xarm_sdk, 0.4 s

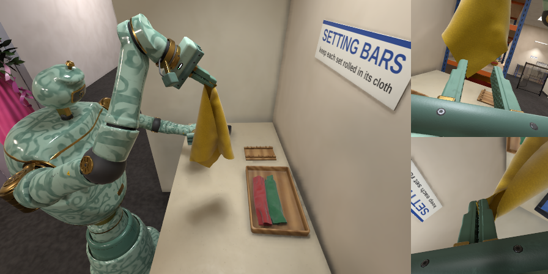R 590 -59 591, 71 35 -61, -64 -4 -76, 2. L 533 105 249, 25 -92 30, -97 -24 6, 34. Base. Camera 616 -607 786, -8 82 -57, 100 5 -5
right.set_servo_cartesian([590.4, -58.7, 590.6, -128.7, 11.6, -72.5])
right.set_gripper_position(15)
left.set_servo_cartesian([533.0, 105.3, 249.3, 10.9, -72.4, 93.7])
left.set_gripper_position(259)
base.move(0.0, 0.0, 0.0)

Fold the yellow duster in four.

right.set_servo_cartesian([588.8, -58.2, 601.3, -127.3, 11.6, -61.7])
right.set_gripper_position(0)
left.set_servo_cartesian([531.0, 94.2, 238.6, 7.6, -68.4, 94.4])
base.move(-0.1, 0.0, 0.0)
